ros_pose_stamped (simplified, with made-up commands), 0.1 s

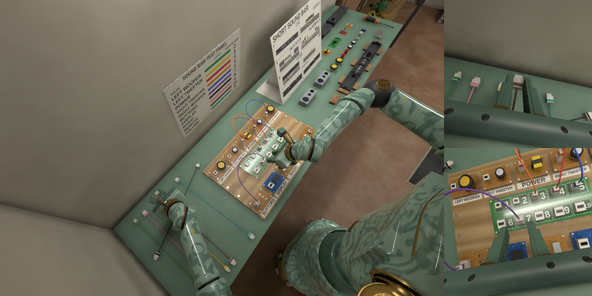R 530 32 124, 50 9 -86, 16 -99 -1, 32. L 725 469 100, 83 15 -54, 18 -98 0, 17. Base. Camera 357 392 869, 40 -28 -87, -66 -75 -6
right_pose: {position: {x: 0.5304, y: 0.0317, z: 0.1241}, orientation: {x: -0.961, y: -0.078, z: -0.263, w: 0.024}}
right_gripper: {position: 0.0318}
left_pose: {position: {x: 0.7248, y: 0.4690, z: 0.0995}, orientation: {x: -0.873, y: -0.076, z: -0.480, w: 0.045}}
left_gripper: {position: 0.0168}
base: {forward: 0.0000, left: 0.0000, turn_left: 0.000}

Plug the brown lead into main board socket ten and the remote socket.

right_pose: {position: {x: 0.5275, y: 0.0314, z: 0.1800}, orientation: {x: -0.962, y: -0.079, z: -0.260, w: 0.021}}
left_pose: {position: {x: 0.7093, y: 0.4651, z: 0.1646}, orientation: {x: -0.874, y: -0.075, z: -0.479, w: 0.043}}
left_gripper: {position: 0.0000}
base: {forward: -0.0001, left: 0.0001, turn_left: 0.000}
